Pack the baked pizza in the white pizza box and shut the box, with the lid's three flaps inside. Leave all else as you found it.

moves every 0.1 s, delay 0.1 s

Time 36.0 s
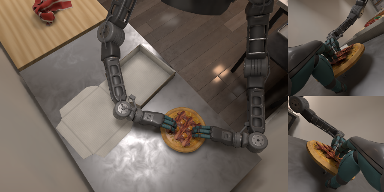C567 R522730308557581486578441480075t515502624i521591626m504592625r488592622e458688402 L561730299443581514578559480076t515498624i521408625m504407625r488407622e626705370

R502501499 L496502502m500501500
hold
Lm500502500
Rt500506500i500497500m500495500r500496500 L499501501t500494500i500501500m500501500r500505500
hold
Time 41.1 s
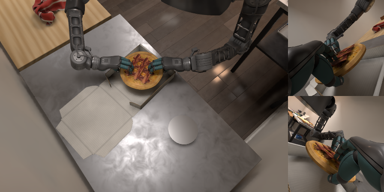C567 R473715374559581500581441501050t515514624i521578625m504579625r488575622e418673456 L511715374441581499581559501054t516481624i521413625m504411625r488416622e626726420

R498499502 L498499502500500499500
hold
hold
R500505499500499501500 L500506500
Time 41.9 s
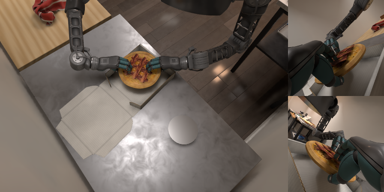C567 R472720376559581501581441502050t515514624i521578625m504580625r488575622e418675457 L510720377441581499581559501054t516481624i521413625m504411625r488416622e627726423

R499526499t500504500 L500527499500499500500t499496500i500502500e504499507
R499519499t500502500i500499500m500499500 L500520500t500499500i500501500
R499512500t500499500i500501500m500501500r500501500 L501512500500500499500t500501500i500499500m500499500r500499500
R498505500t500497500i500504500m500504500r500504500 L502505499t500503500i500497500m500496500r500496500
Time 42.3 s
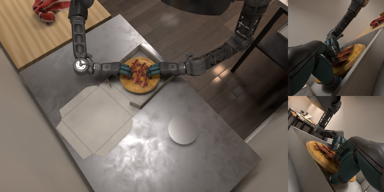C567 R472731376559581501581441502050t515514624i521578625m504580625r488575622e420679454 L510732377440580499580560502054t515481624i521413625m504411625r488416622e630726425

R497501499t500495500i500506500m500506500r500506500 L502501499t500505500i500495500m500494500r500494500
R497499499t500488500i500512500m500511500r500516500 L502499500t500516500i500494500m500494500r500493500
R497498500500500500500t501489499 L503499501t500519500i500498500m500499500
R498498500t501491499 L503499500t500520499i500501500m500503500
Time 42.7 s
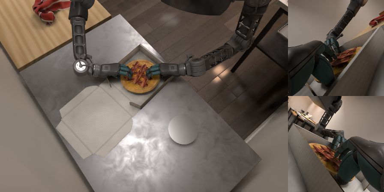C567 R471733376559581501581441502065t514506624i521585625m504586625r488583622e420680454 L510733376441581499581559501064t516486624i521408626m504406625r488410622e630725425

R498499500t501493499 L504501500t499519498
R498500501t500495500 L504502500t499518498m500502500
R498500501 L504503501t499517497
R499500501t500498500 L504503501t498516497
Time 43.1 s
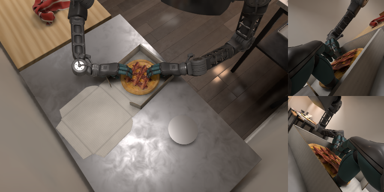C567 R469732375559581501581441502077t515499624i521591625m504592625r488592622e420679454 L511731376441581499581559501072t516495625i521408626m504408625r488408622e631725425

R499500500
Rt500499500
R501500500
Rt499500500
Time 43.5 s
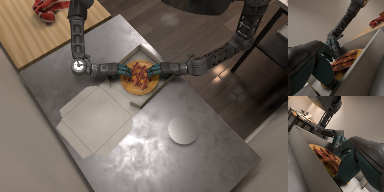C567 R469732376559581501581441502078t515499624i521591625m504592625r488592622e420679454 L512731376441581499581559501076t515499624i521408626m504408625r488408622e632725425

Rt500501500
hold
Rt500502500 Lt499511497
R502500501t500502500 Lt499510497
hold
Lt500507498
hold
